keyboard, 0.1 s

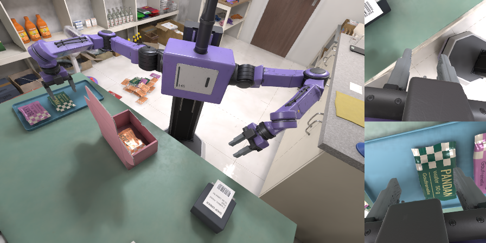R -509 617 667, 2 100 0, -70 1 -71, 88. L 296 567 379, -54 84 -8, -16 0 99, 44. Base. Camera 1502, 10 74 66, 99 -14 0

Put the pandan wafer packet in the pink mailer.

R> a2
